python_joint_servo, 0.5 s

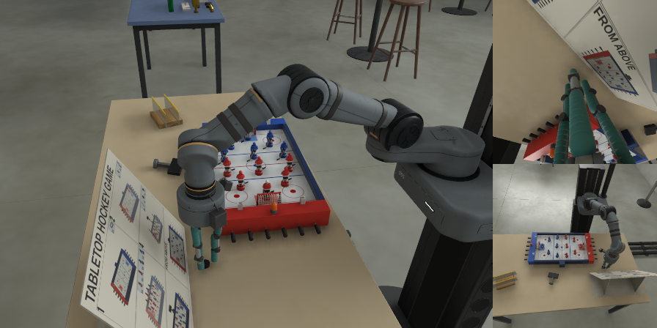R joints 11 -22 57 64 -19 69 -96, 681 66 26, 0 0 -100, 100 -2 0, 29. Torso joints 709. Base. Camera 718 746 739, -16 -82 -55, -98 18 1
arm.servo_j([0.187, -0.387, 0.997, 1.123, -0.331, 1.203, -1.683])
arm.gripper.move(0.029)
torso.move(0.709)
base.move(0.000, 0.000, 0.000)

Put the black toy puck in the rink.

arm.servo_j([0.189, -0.391, 1.017, 1.129, -0.321, 1.171, -1.672])
arm.gripper.move(0.016)
